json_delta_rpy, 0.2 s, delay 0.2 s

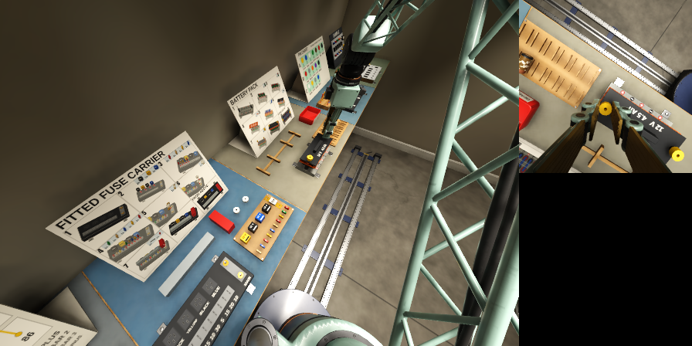R 773 358 964, 0 0 -100, -90 -44 0, 24. Base. Camera 41 252 1513, 50 34 -80, 57 -82 0

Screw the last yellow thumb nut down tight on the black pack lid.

{"arm": {"rotation": {"roll": -0.1, "pitch": 0.0, "yaw": -17.3}, "grip": 0.08}}
